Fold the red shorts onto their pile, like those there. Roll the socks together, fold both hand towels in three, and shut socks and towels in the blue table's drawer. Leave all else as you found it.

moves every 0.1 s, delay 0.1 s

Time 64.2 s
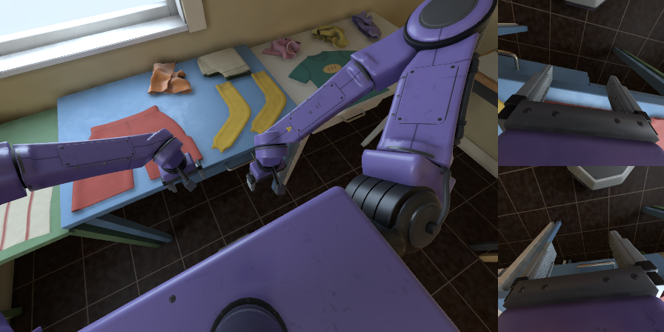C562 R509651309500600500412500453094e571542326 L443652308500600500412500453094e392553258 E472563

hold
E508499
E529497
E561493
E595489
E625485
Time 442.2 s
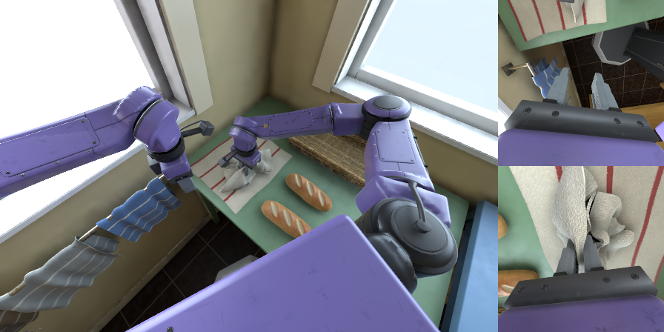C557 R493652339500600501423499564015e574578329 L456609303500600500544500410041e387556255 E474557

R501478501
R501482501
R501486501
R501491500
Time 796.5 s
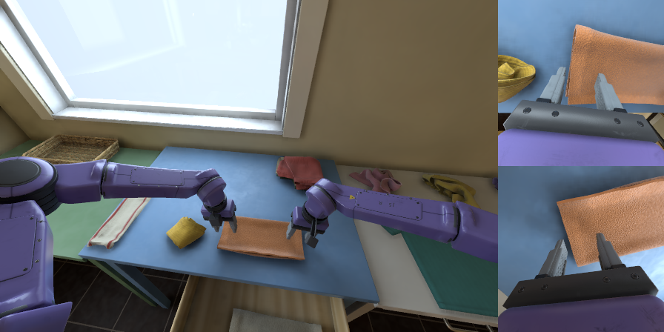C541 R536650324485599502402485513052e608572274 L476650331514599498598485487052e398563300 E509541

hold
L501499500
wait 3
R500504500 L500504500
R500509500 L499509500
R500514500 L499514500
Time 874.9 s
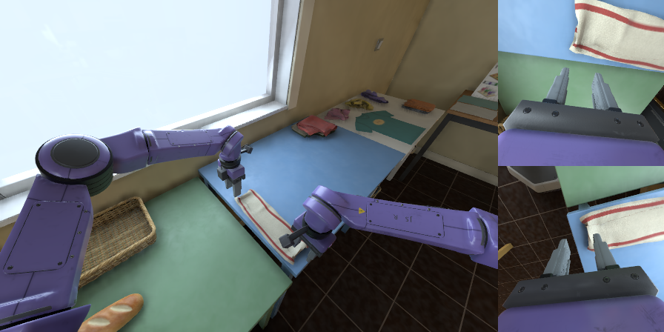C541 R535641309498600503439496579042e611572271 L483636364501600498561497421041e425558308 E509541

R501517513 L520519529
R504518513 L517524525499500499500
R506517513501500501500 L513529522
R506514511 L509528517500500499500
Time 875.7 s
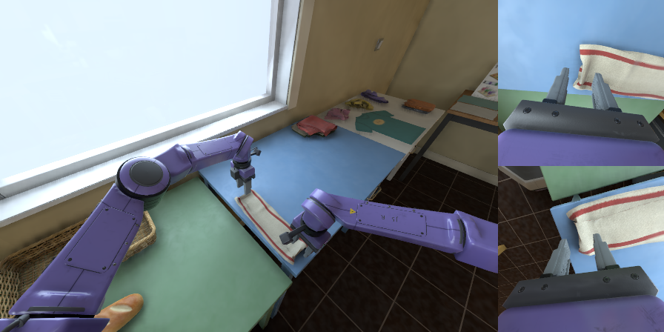C541 R537649315497600504439495579042e610575272 L490649376503600496561495421041e441572312 E509541

hold
L500500500
hold
R500502500500499500497 L501502498
R499507501500499500497 L501507494500499500500
R499512501 L502512493
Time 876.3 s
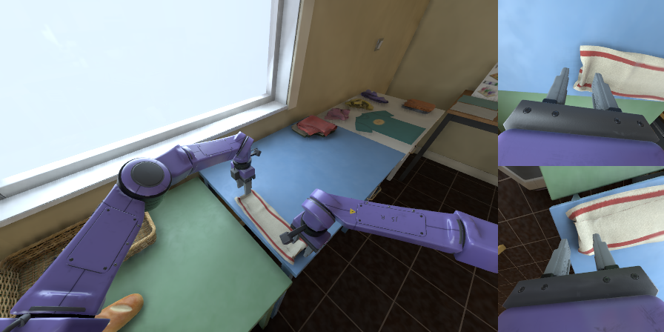C541 R537650316497600504439495579039e610576272 L491650375503600496561495421041e441573312 E509541

R499516500500499500500 L501516495
R499517500e499512502 L501517497
R500516500 L500516499
R500513501 L500514499
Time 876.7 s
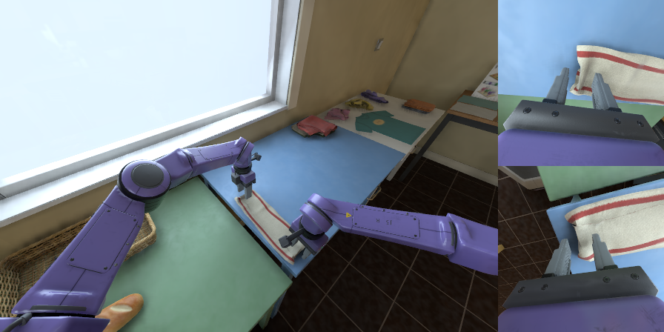C541 R537654316497600504438495578039e609578273 L491654374503600496562495421041e441575312 E509541

R500511500 L500511500
R500508500 L500508500
R500505499 L500505500
R500503500 L500503500
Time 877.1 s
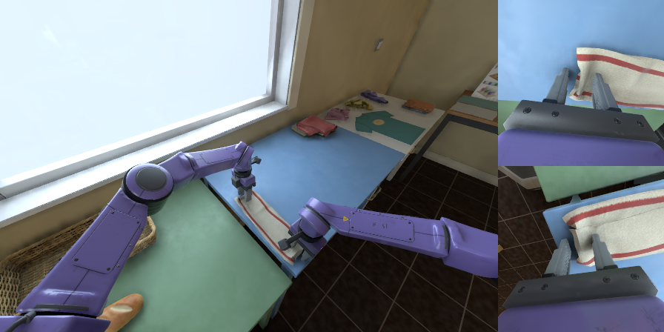C541 R537658316497600504438495578039e609581273 L491658374503600496562495421041e441577312 E509541

hold
R499502501500500500494 L500503499500500500492
R498502502 L501503498
R497502503500500500491 L503503496499500500492
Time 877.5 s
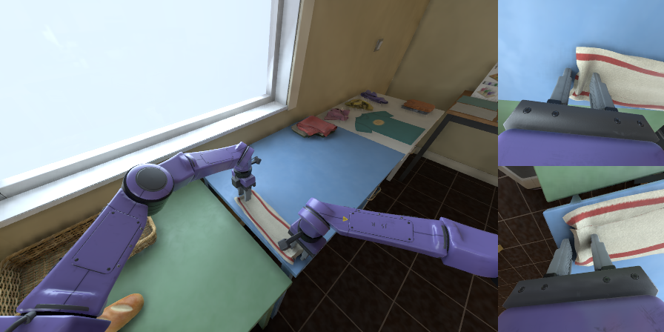C541 R537658316497600504438495578033e609581274 L491658375503600497562496421034e441577313 E509541

R496502505 L504503495
R496502505500500500493 L503503496499500500491
R496502506 L504503495500500500490
R496502505500500500490 L503503496500500500494
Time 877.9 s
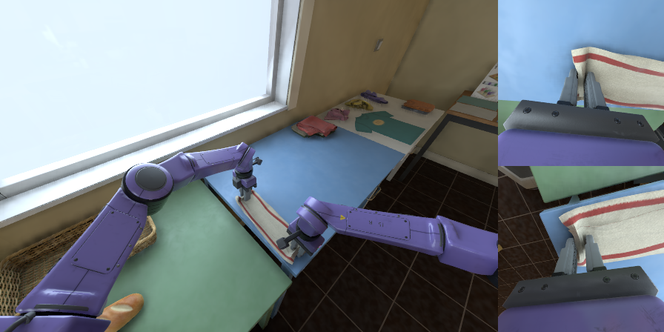C541 R536658317497600504438495578019e608581275 L492658373503600496562495421016e441577313 E509541

R496502505500500500490 L504503495
R497503505500500500497 L503503496499500500497
R497503505 L503503496
R497503504 L503503497
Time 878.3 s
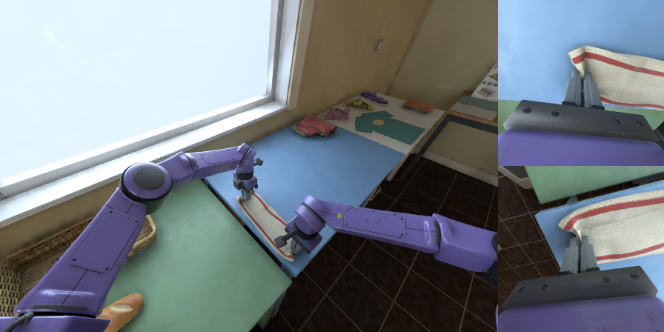C541 R535658319497600504438495578005e606581276 L493658372503600496562495421008e441576313 E509541

R498503503 L503503497
R499503503 L502503498500500500500
hold
R500503502500500500490
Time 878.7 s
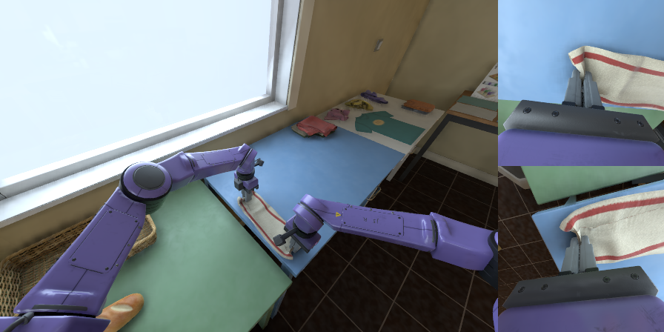C541 R534658320497600504438495578005e606581277 L494658371503600496562495421008e441576313 E509541

R500503501
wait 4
R500497500 L500498500
R501491500 L500492500
R501483500 L500483500
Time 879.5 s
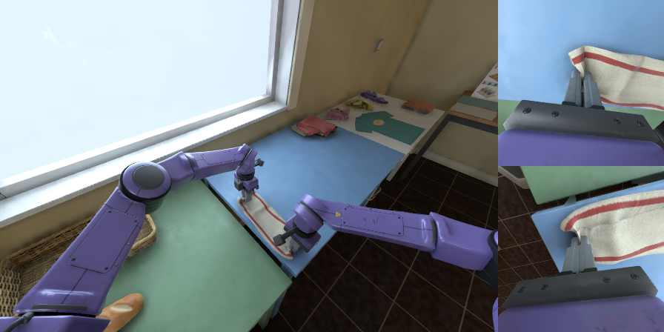C541 R534658319497600505438494578003e606581277 L494658371503600496562495421008e441576313 E509541

R500477499 L499476500
R496476496 L495475496
R491478492 L490478492
R482482485 L481482486
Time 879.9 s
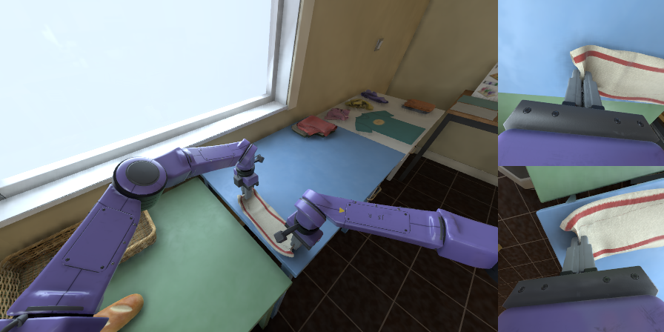C541 R534651319497600505438494578003e606577276 L493651370503600496562495421008e437571312 E509541

R474485479 L474485480
R470490474499500500500 L469490475
R468493473 L468493473
R469497474 L468497473
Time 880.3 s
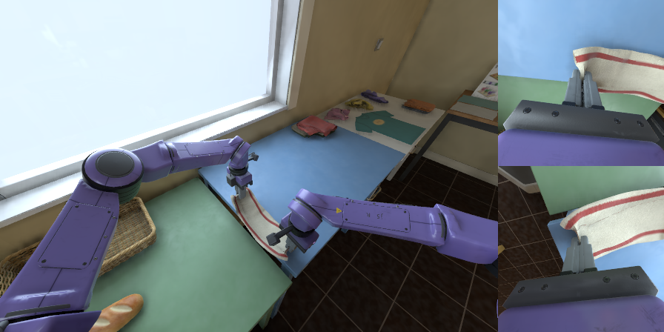C541 R526647312497600504438495578003e603575278 L485646364503600496562495421008e425564310 E509541

R470499475 L470499475
R471501475 L470501476
R471501476e481506513 L470501476
R470502475 L470502475e468491485
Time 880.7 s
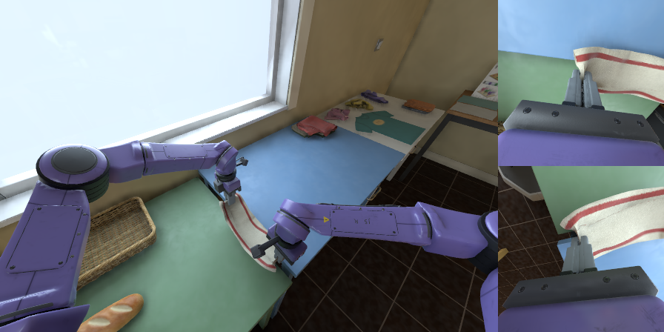C541 R517646304497600504438495578003e597575282 L476646356503600497562495421008e413561306 E509541

R470502475 L470502475
R470503476 L470503475
R471503476 L470503476499499500500
R471504476 L470504476
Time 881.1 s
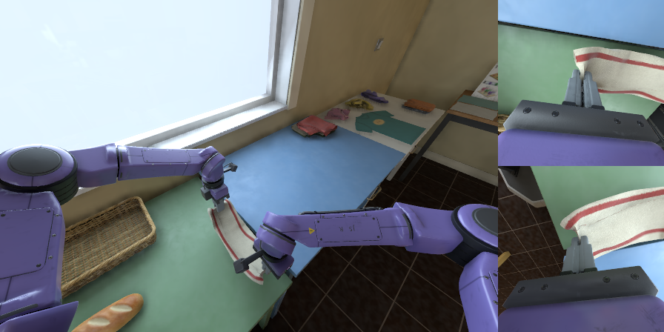C541 R507646297497600504438495578003e590577287 L466646348503600496562495421008e403558301 E509541

R471504476 L471504476
R472504477 L472504476
R472505478 L473505476
R472507477500499501500 L472507477
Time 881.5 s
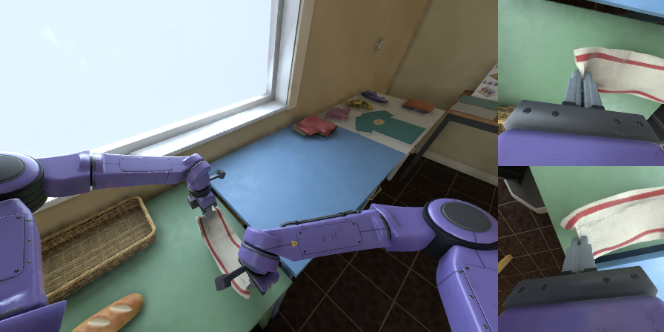C541 R498648289497600504438495578003e581578291 L457648341504600496562495422008e393558295 E509541

R471509476 L471509476
R470513476 L470513476
R471517476 L470517476
R475521479 L474521479
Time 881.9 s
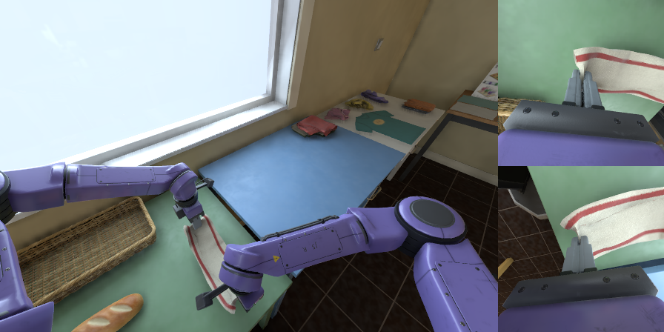C541 R489651282497600504437495578003e571582293 L447651333504600496562495422008e385560288 E509541

R480524484 L480524483
R488526490 L488526489
R495526495 L494526494500500501500
R499524498 L498524498
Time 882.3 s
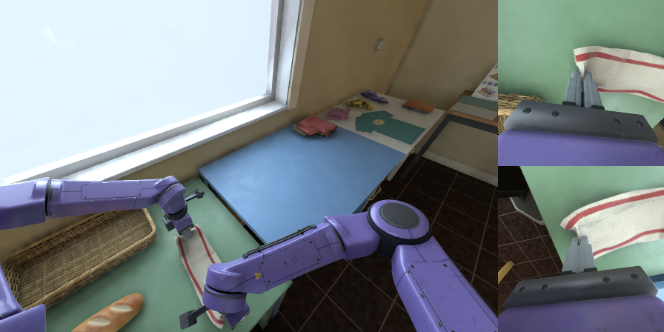C541 R483658277497600504437495578003e564586294 L442658328504600496562494422008e381564285 E509541

R500520500 L500520500
R500516500e499510499 L500516500
R500512499e500509499 L500512501
R500509499e500507499 L500509500
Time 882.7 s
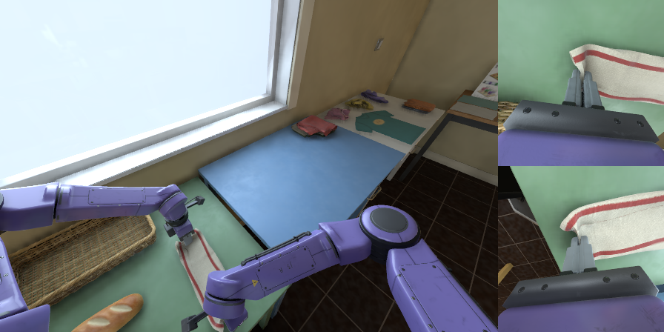C541 R482665276496600504437495578003e564590294 L441665328503600496562495422008e383566287 E509541

R500507500e499505499 L500507500
Re499504499
L500503500
hold
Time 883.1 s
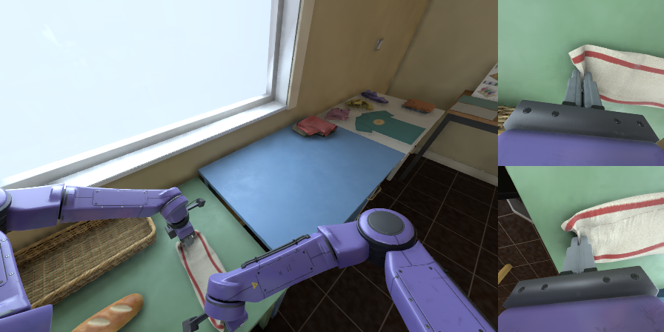C541 R482667276496600504437494578003e563592293 L441667328503600496563495422008e383566288 E509541

R501501500
hold
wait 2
R502500498500500499511 L498500502500500500506
R503500496500500499523 L497500504500500500518
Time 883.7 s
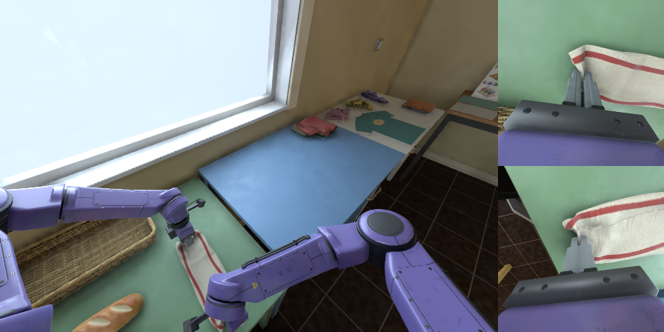C541 R483667276496600504437494578004e564592293 L441667328503600496562495422008e383566288 E509541

R504500494 L495500506
R505499493500500500510 L495499506500500500510
R506498493 L495498507
R505497493500500500504 L495497506500500500504
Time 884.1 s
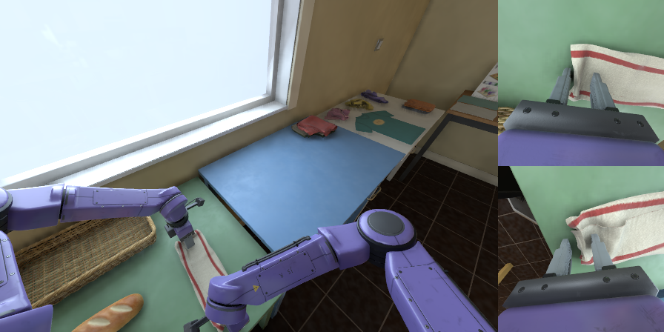C541 R484667275497600504437495578036e564591293 L440667329503600496562495422036e383567288 E509541

R504495495 L496495505
R503492496 L497492504
R502488498 L498488502
R501484499 L499484501
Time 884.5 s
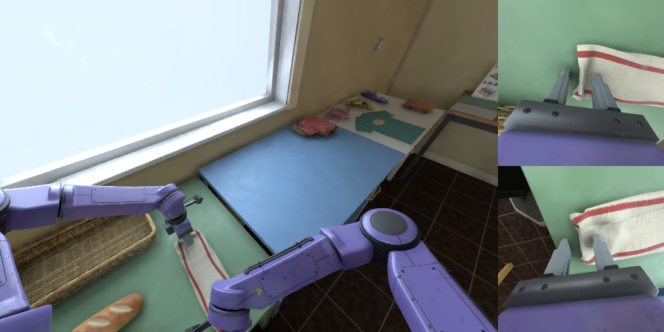C541 R485666273497600504437495578040e565591293 L438666331503600496562495422040e383566287 E509541

R501483499 L500482500
R500483499 L500483500
R500486500 L500486500
R500490500 L500490500
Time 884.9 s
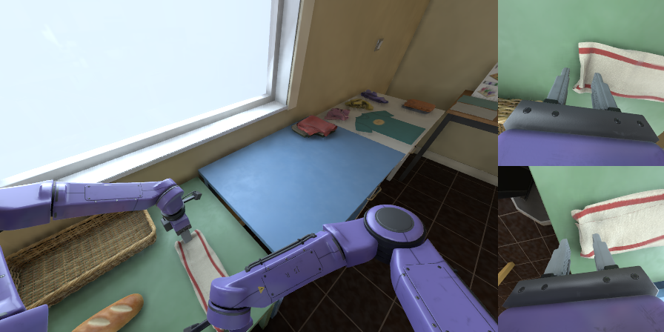C541 R485660273497600504437495578040e566587294 L438660331503600496562495422040e381564285 E509541

R500494500
R500497500
hold
hold
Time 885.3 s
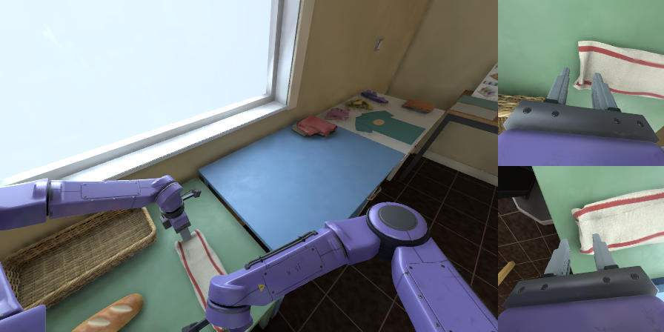C541 R485658273497600504437495578040e566586294 L438658331503600496562495422040e381564285 E509541

hold
E507508
E526531
E549559
E565578
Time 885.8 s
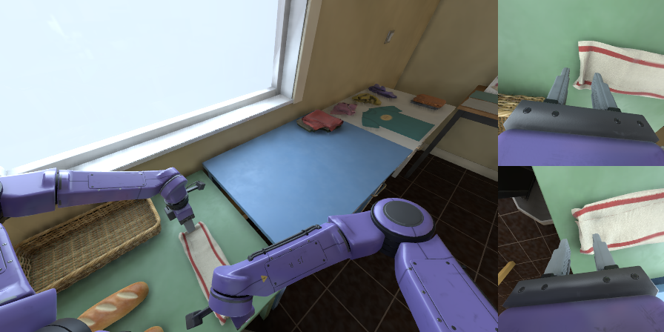C546 R489656274497600504443495582040e571584289 L446656336503600496556495417040e386562294 E513547

E563575
E543552
hold
hold
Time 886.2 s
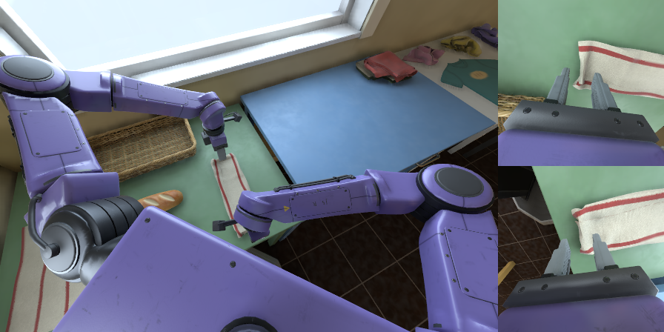C561 R499651278498600505462495592040e582579275 L471651348502600495538495407040e403556319 E525561

hold
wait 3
R500499500500503500500 L500499499500497500500
R500498501500506500500 L501498499501493500500
R499497501499511500500 L501497498501489500500
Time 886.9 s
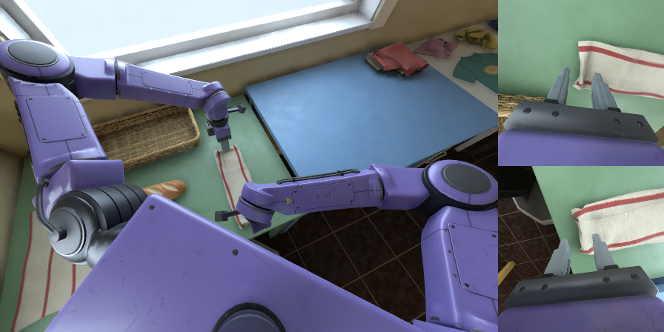C562 R500650278498600505464495593040e583578275 L472650348502600495538495408040e403556320 E526562

R499497502499515500497 L501496497501485501500
R499497502499518500500 L501496497501482501500
R499497503499521500500 L501496496501480501497
R498497503499522500500 L501497496501478501500
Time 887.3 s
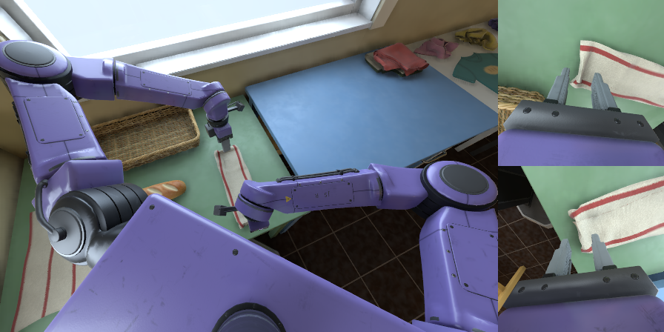C562 R499649279499600504479496598037e582580275 L472649347502600497553496415040e402556320 E526562

R498497503498523500500 L501497496501477501497
R498498503498523500500 L501498496501477501500
R498499504498523500497 L501498495501478501500
R497499504499523500500 L501499495501478501500
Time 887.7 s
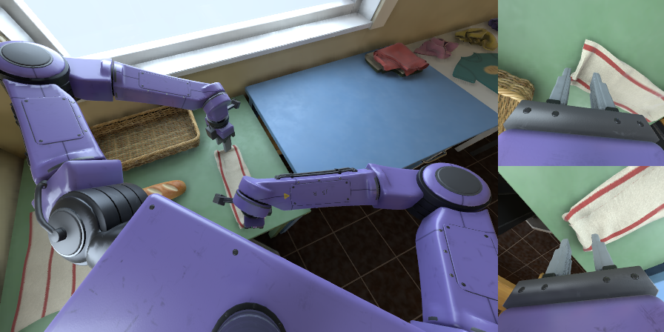C562 R499648280500600502505498600037e582582275 L472648346501600498572498431035e402556319 E526562

R497499504499523500500 L501499495501477501500
R497500504499523500500e498512499 L501500495501477501500
R497500505499523500500 L501500495501477501497
R497501504499523500500 L501501494501478501500
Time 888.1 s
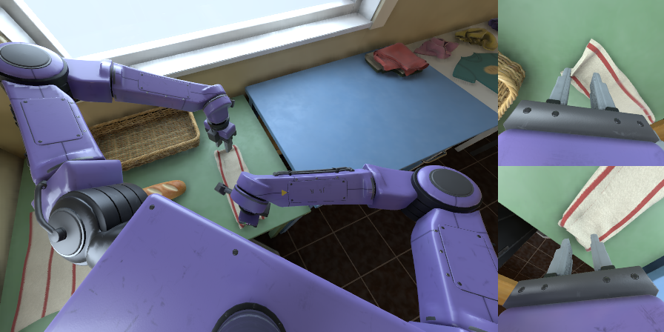C562 R498648281500600501527499596034e581584275 L472648344501600499585499448035e401556319 E526562

R497501504500523500500 L501501494501478500500
R497502505500523500500 L501502493500478500500
R496503505500523500500 L501503493500477500500
R495504505501523500500 L501504493500477500500
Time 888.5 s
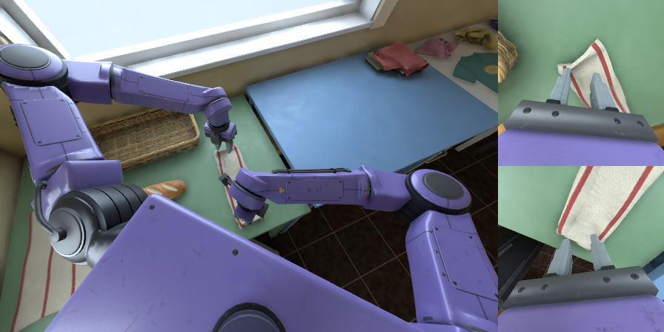C562 R497649283500600500553500585034e580588274 L473648342501600500596500474032e401557319 E526562

R495505505501522500497 L501505494500477500500
R495506505501522500500 L501506493500477499500
R495506506500523499500 L501506493500477499500
R495507505500523499500 L501507493500478499500
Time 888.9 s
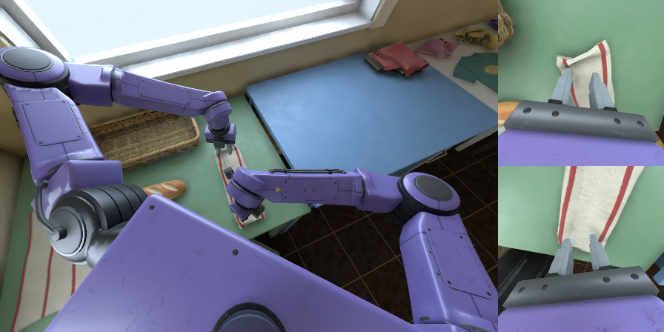C562 R495650284500600501572499569031e578591274 L473650340501600500600499499032e400558319 E526562

R494508506500523499500 L500508493500478500500
R494508505501521500500 L500508493500479500500
R495508505501520500500 L500508493500480500500
R496507504501516500500 L500507494500484500500
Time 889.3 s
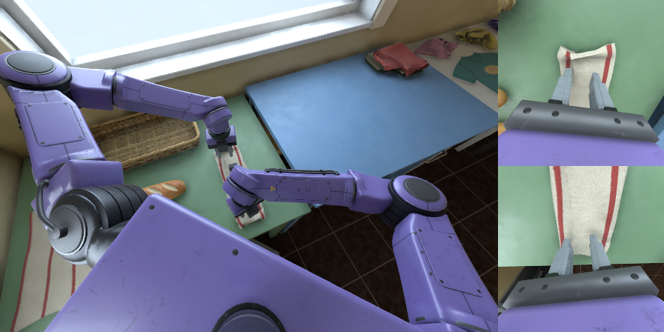C562 R493653286501600500587499549031e575594274 L473652338501600501597499523032e400560319 E526562

R497505503500513500500 L500505495500488500500
R498503502 L500503497500493500500
hold
hold
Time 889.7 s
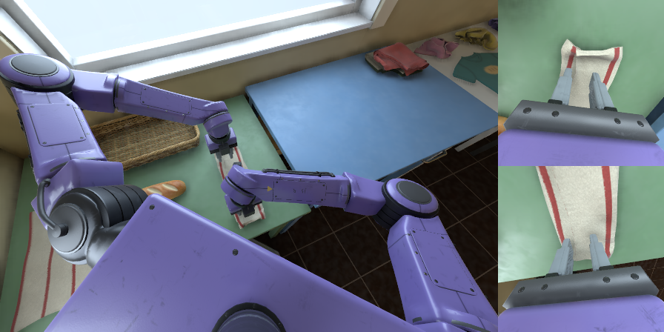C562 R492654287502600500593498537031e574596274 L473654337501600501594499535032e400561319 E526562

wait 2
R499504499 L500504500
R498508499 L500508500
R498511499 L500511500
R499511500 L500511500
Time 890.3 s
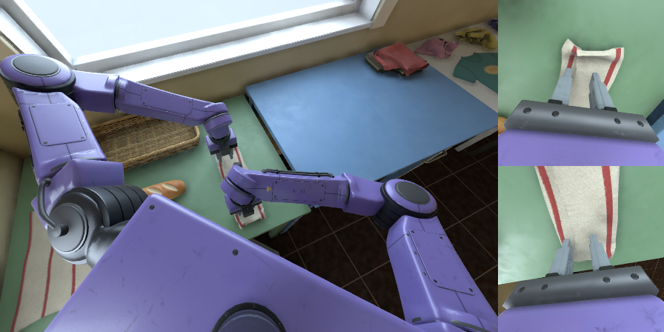C562 R492656287501600500593498537031e574597273 L473656337501600501593499536032e401561320 E526562

R500510500 L500509500
R500508500 L500508499
R500506500 L500505500
R500504500 L500504500
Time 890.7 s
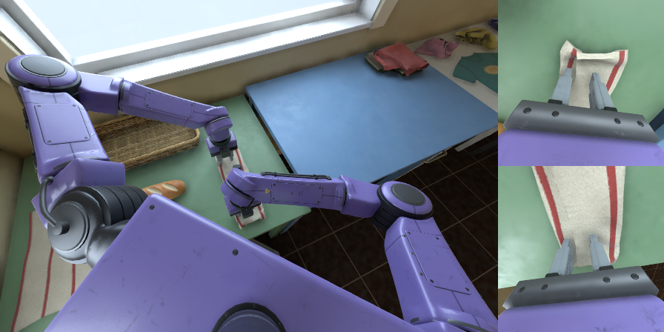C562 R492659287502600500593498537031e574599273 L473659337501600501593499536032e402562320 E526562

hold
R500501499500500500494 L499502499500500500493
R499501499
R498501499500500500490 L498501499500500500496
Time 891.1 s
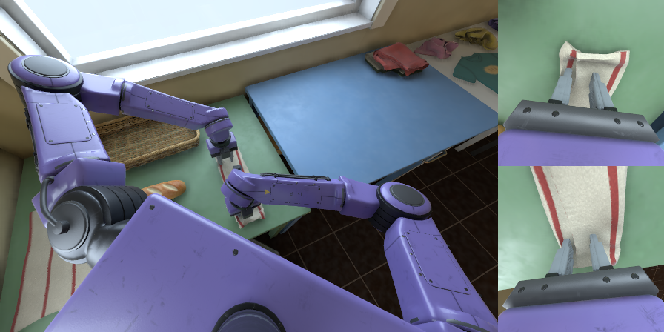C562 R492659287501600500593498537031e573599273 L473659337501600501593499536025e401562320 E526562

R497501498 L497501499
R497501498500500500490 L496501498500500500496
R497501498500500500493 L496501498
R497501499 L496500498
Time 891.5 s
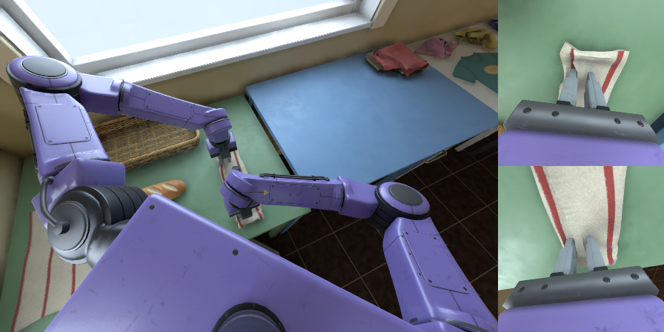C562 R491660287502600501593498537016e573599273 L472659336501600501593498536018e400562320 E526562

hold
hold
hold
hold
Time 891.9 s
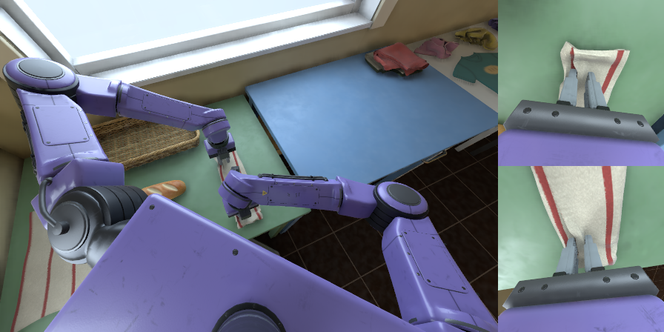C562 R490659286502600501593498537016e572599273 L471659336501600501593499536017e400563319 E526562

R499501500499500502500 L500501500499500502500
R499500500499500504500 L500500500498500504500
R499500500498500505500 L499500500498500505500
R500500500498500505497e507510493 L500500500498500504495
L500501501499499503500
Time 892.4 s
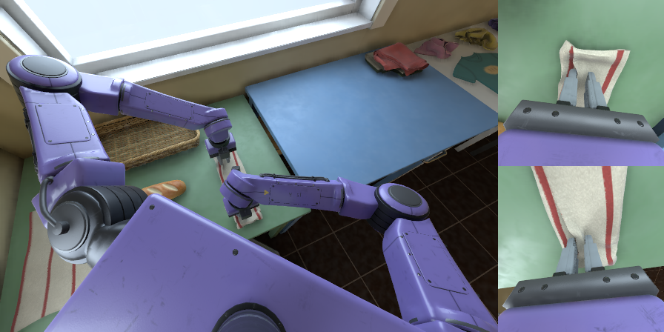C562 R490659286498600499593502537016e574601272 L471659336498600499593502536017e402561321 E526562

R501501500499500503494 L502501501499500502496
R502501501 L502501501499500502500
R504501501499500502497 L503501501499500502497
R504501502499500502500 L503501501499500503500
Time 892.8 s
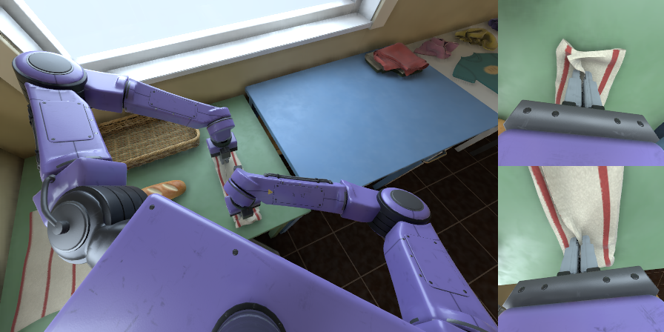C562 R490659286495600498593505537002e576602271 L472659336495600498593505536002e405561322 E526562

R504501502499500502500 L504501502
R504501502499500502500 L504501502499500502500
R504501502499501502500 L504501502499500502500
hold
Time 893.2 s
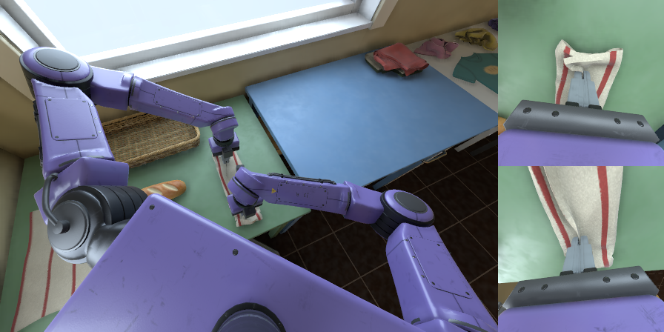C562 R491659287493600497593508537002e577603270 L473659337493600497593508536002e407560324 E526562

hold
hold
hold
R501499501 L501499500
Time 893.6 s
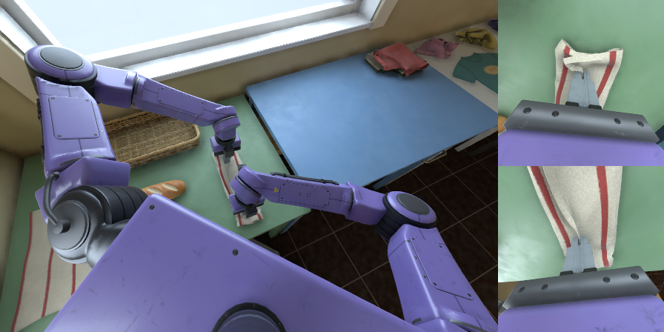C562 R492659287492600497593509536002e578603269 L473659337491600497593509536002e408560324 E526562

R502497501 L501497501
R503494501 L502494501
R503491501 L503490502
R504488501 L504487501
R506486502 L506486502
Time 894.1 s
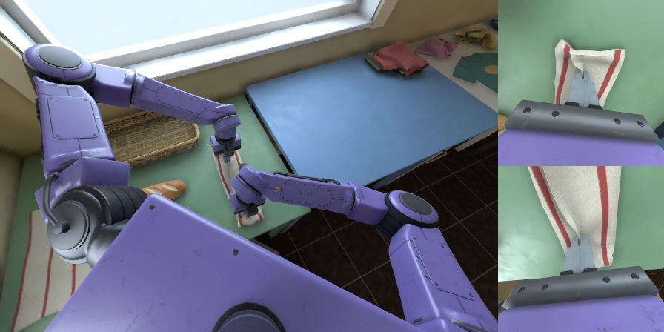C562 R492658287492600496593509536002e578602269 L474658337492600497593509536002e408560324 E526562

R507486503 L507487502
R508486504 L509487503
R509488504 L509488503
R510488504 L510488504
